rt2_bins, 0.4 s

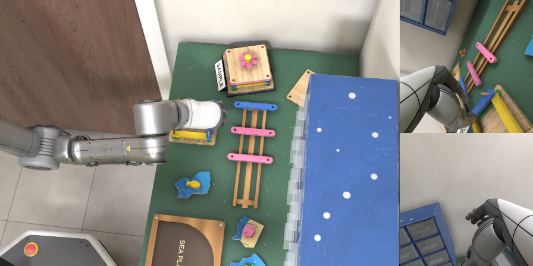R 579 -92 397, 53 58 -62, 81 -56 17, 104, tips 9 -10 133, 25 112 135, 7 113 135, -11 113 131. L 524 455 58, 1 54 -84, -100 -1 -3, 9, tips 16 -32 134, 17 -69 136, 7 -47 79, -11 -43 70. Base. Camera 649 -185 1348, -10 41 -90, 99 9 -7

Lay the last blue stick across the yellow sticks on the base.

0 128 128 128 128 128 128 0 128 128 128 128 128 128 128 128 128 128 128 128 144 136 129 105 113 183 232 128 128 128 128 128 128 128 128 128 128 128 128 128 128 128
